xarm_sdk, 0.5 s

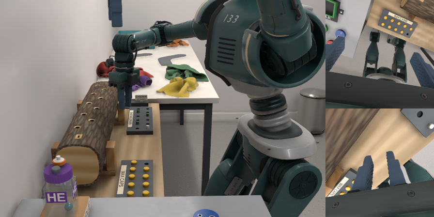R 371 -246 150, 2 0 -100, -71 -71 -1, 23. L 416 152 484, 0 0 -100, 0 -100 0, 110. Base. Camera 465 975 571, -17 -93 -34, -98 18 0
right.set_servo_cartesian([371.4, -245.8, 149.7, -179.1, -0.6, -44.9])
right.set_gripper_position(181)
left.set_servo_cartesian([416.5, 151.8, 483.6, 180.0, 0.0, 0.0])
left.set_gripper_position(850)
base.move(0.0, 0.0, 0.0)

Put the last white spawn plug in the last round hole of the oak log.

right.set_servo_cartesian([300.0, -320.2, 89.2, -179.3, -0.5, -45.0])
left.set_servo_cartesian([416.5, 152.0, 483.6, 180.0, 0.0, 0.0])
